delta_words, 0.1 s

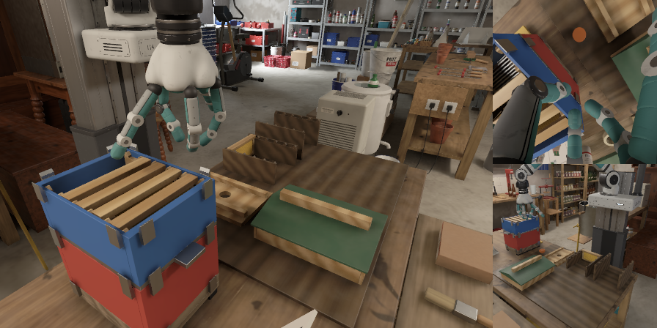R -92 191 454, -1 100 6, 84 4 -54, 26, tips 0 -21 147, 111 -36 131, 13 17 147, -13 17 147, -109 -35 133. Base. Camera 467, 0 47 88, 100 -1 0

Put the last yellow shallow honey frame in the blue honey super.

R right 11 down 9 away 50 tipaway 0 open 1t500500500i501500499m500500500r500499499l496499496 B500500500
